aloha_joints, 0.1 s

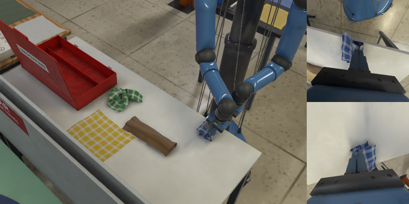R joints -30 16 76 -6 -103 -127, 446 -32 67, -12 -19 -97, -39 -89 22, 7. L joints -29 -7 106 12 -92 6, 354 11 81, 0 -24 -97, 40 89 -22, 3. Torso joints 826. Base. Camera 1490 -23 1305, -66 -20 -72, -31 95 3
[-0.501, -0.121, 1.845, 0.214, -1.602, 0.113, 0.04, -0.524, 0.276, 1.325, -0.109, -1.798, -2.214, 0.07, 0.826, 0.000, 0.000, 0.000]

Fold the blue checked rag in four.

[-0.408, -0.136, 1.796, 0.275, -1.559, 0.013, 0.00, -0.565, 0.351, 1.156, -0.127, -1.748, -2.166, 0.07, 0.826, 0.000, 0.000, 0.000]
